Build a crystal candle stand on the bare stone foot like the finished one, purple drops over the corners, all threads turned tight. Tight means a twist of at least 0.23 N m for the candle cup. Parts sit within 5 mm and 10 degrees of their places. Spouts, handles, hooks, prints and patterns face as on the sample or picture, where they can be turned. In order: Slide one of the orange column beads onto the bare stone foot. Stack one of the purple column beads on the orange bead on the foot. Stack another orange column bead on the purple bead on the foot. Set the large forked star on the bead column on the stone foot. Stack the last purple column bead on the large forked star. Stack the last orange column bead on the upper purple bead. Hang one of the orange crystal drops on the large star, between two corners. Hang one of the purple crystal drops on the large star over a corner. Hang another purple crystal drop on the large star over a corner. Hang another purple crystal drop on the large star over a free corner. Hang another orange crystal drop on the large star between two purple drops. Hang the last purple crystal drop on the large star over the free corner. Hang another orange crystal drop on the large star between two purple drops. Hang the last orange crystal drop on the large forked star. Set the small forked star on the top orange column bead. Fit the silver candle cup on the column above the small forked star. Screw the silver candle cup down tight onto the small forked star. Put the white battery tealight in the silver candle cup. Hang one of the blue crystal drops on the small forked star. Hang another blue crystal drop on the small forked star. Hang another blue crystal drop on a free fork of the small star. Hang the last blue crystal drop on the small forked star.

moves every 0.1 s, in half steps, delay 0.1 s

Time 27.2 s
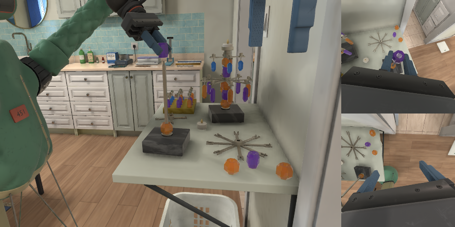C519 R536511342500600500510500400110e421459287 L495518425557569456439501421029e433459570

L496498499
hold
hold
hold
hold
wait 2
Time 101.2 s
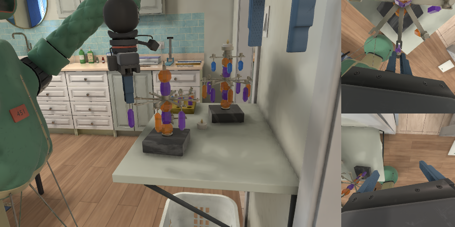C519 R536511342500600500510500400110e421458287 L470549411500600500536500407012e452454530

hold
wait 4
L498496503
hold
hold
hold
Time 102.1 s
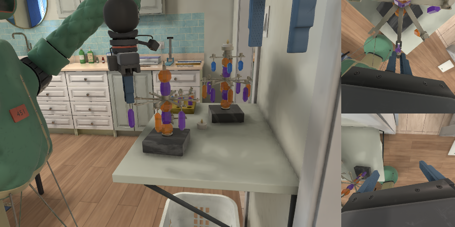C519 R536511342500600500510500400110e421458287 L470549411500600500536500407012e452454531

L503498507e503504500
L511498513498498499500
L517498514
L520498517
L520500514
L516502512
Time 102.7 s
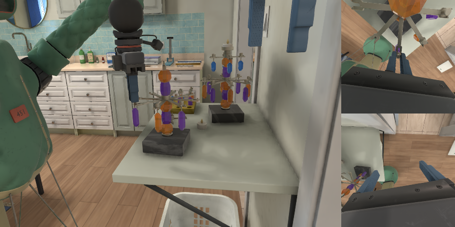C519 R536511342500600500510500400110e421459287 L474549414500600499537499407012e451455533

L507504507
L502504504498500499514
hold
hold
hold
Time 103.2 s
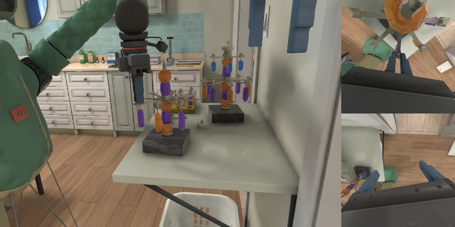C519 R536511342500600500510500400110e421459287 L476550415500600498537498407023e452456534

hold
hold
hold
L496484502500502500500
L497470505500506500500
L502452518501512498500
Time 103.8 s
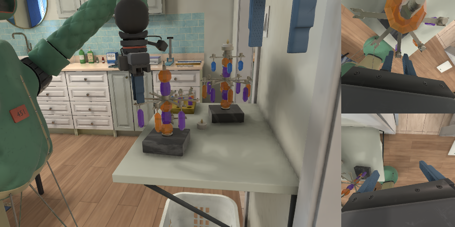C519 R536511342500600500510500400110e421459287 L476547415500600499535498406026e451456535

L508448537501518498500
L518458567500526500500
L526482595500532500500
L531506608500534500500e495552593
L531520611500538500500e494558591
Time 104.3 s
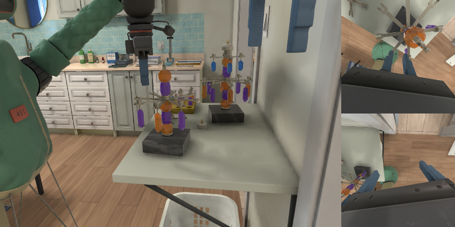C519 R536511342500600500510500400110e421459287 L481541433501600499513498401026e447462554

L528526609502540501500e493562589
L528528609503542500500e490566589
L528528611501544498500e484568587
L528528611501544498500e481570585
L530526610501542498500e477566577
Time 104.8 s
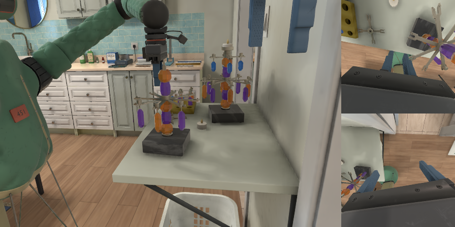C519 R536511342500600500510500400110e421459286 L489548458500600499479499402026e443474573

L532526609502544501500e475564573
L531526611502544501500e470562569
L530528610500542500500e468562566
L530526610501540498500e463558562
L530526610501538498500e463556555
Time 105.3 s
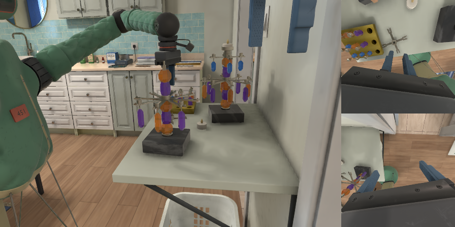C519 R536511342500600500510500400110e421459286 L498556489500600499441499419026e432492597

L530526610501536498500e464554550
L529526607500534500500e465550546
L526524597500528500500e468542538
L521518577501520498500
L514510549501512498500
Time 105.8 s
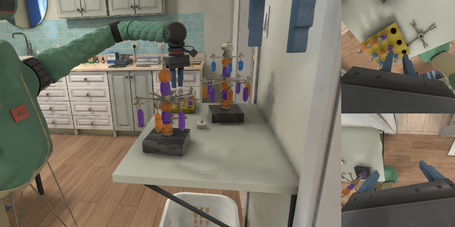C519 R536511342500600500510500400110e421459286 L505563514500600499422500438026e421504609

L507504527
L502500511502502501500
L499498504
L499498502
hold
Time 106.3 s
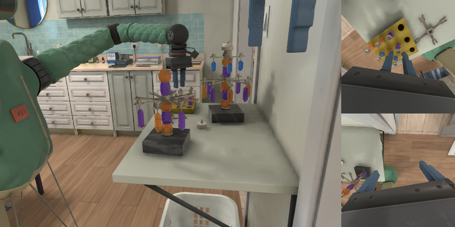C519 R536511342500600500510500400110e421459286 L507564518500600500420500440026e420505610

hold
L497498500
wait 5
L498498499
hold
hold
hold
L497504500
L497514500
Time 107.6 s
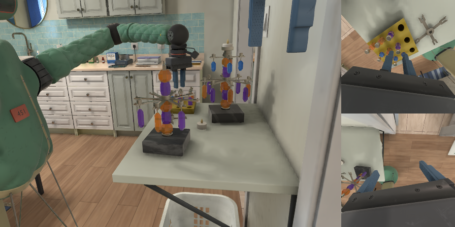C519 R536511342500600500510500400110e421459286 L507564518500600500420500440026e420505610

L499522502498502499500
L500524500
L497518500
L497508500
L497502500
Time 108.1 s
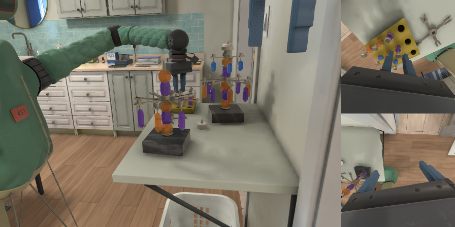C519 R536511342500600500510500400110e421459286 L507569518500600499420500441026e420508611

hold
L498498499501500498484
hold
hold
hold
